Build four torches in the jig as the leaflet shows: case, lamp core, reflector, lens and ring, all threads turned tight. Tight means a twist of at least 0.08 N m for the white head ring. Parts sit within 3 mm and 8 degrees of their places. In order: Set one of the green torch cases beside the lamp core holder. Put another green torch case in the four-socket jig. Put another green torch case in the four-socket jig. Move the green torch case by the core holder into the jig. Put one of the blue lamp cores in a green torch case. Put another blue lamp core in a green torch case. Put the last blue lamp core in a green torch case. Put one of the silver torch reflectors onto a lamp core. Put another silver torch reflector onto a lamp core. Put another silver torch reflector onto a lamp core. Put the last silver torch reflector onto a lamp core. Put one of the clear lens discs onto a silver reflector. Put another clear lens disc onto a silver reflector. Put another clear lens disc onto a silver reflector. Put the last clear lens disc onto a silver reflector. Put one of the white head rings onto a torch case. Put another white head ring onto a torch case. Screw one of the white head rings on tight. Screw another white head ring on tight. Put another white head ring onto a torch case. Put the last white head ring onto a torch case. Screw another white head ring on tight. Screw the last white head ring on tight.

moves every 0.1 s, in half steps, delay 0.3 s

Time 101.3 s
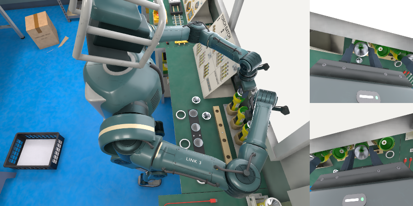C558 R594699339517599501505500400044e547638275 L592700382517598501505500400044e538657440

R500532500 L500530500e496508502
R499528502 L500526500e499502502
R500518500 L500516500e497506500
Le498506499
R498506499500500500507 L500504500500500500507
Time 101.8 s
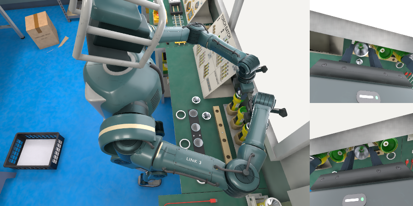C558 R594705339517599501505500400044e547641275 L592706383517599501505500400044e537659441

hold
hold
hold
hold
hold
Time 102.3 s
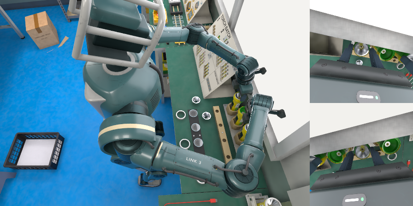C558 R594706339518598501505500400051e547642275 L592707382518598501505500400051e537659441

R501494498 L495494504
R501482498502500501500 L483488507502500501509
R503472500 L457482516
R500472500 L427484527
R499484502 L407502535
L400524538e453514567
L406552537
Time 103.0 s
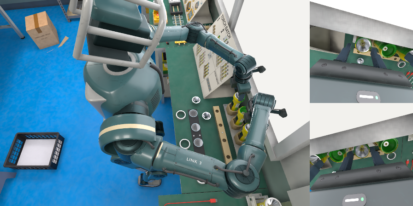C558 R595702339517599501505501400051e547639275 L583704386517598501505501400060e533660448

L414576532
L419592529
L424594528
L430588527
L438578522500500500500
